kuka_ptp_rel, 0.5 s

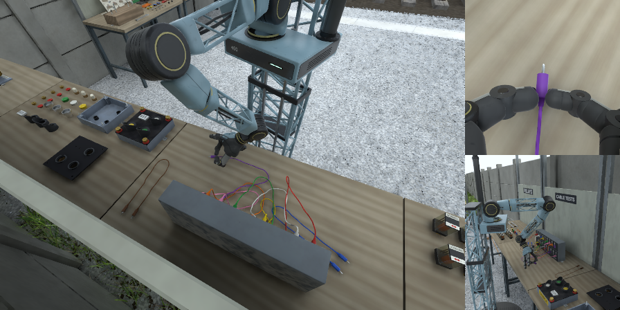R joints -6 84 21 134 54 -80 105, 404 25 53, 42 -52 -74, -70 -71 10, 6, tips 0 -17 158, 30 110 169, 0 13 160, -30 107 171. Torso joints 822. Camera 781 546 855, -43 -46 -78, -70 71 -3

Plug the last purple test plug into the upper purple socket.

PTP_REL {A1 -1.19, A2 -6.38, A3 -3.58, A4 5.76, A5 -12.95, A6 -0.21, A7 -3.47}
GRIP(0.0)
SET_index({index_x 0.0, index_y -1.4, index_z 0.7})
SET_middle({middle_x 0.0, middle_y -0.5, middle_z -0.9})
SET_ring({ring_x 0.0, ring_y -5.7, ring_z 3.0})
